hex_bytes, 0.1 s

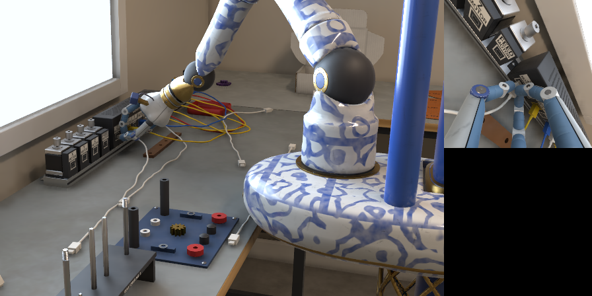R -235 470 1576, -75 63 20, -5 -35 94, 5, tips 0 -14 145, 2 1 140, -12 9 145. Base. Camera 527, 1 31 95, 100 -2 0

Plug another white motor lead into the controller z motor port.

8058077F87EC8027EAFFF800800800800800800800800800800800800
